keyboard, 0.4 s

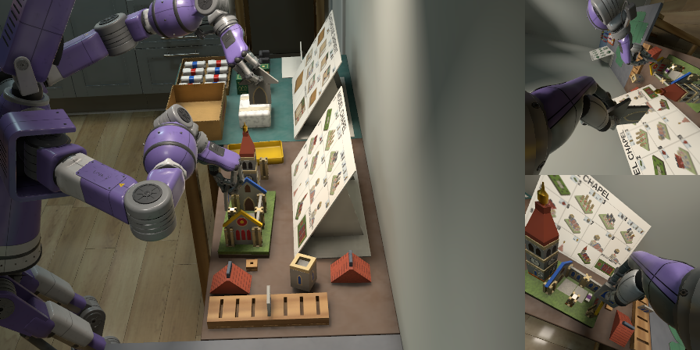R -149 976 1372, 1 100 1, 100 -1 -6, 1, tips 14 38 124, 23 54 126, 4 53 125, -10 34 65. L -64 785 1577, 64 77 -4, 6 0 100, 1, tips 16 -38 124, 23 -54 125, 9 -54 125, -9 -34 65. Base. Camera 1166, -4 57 82, 100 7 0

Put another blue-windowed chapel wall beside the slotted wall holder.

R> d6 r11 s86 i1 q2 l1 x1 L> x1
